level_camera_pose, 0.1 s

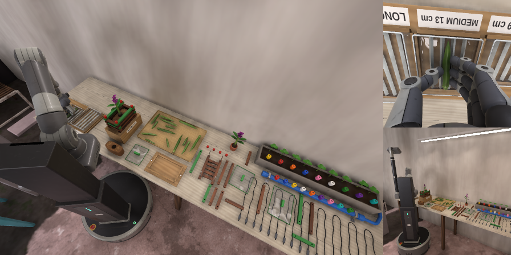R -891 1096 897, -1 100 0, -91 0 42, 12, tips 0 -20 176, 30 15 178, 0 15 178, -30 16 178. Base. Camera 1139, 5 81 58, 100 -6 0
R277774474499600500409500542012t500500500i500500500m500500500r500500500 B500500500

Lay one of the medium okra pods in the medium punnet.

R278774474500600500409500542018t500497500i500503500m500504500r500504500
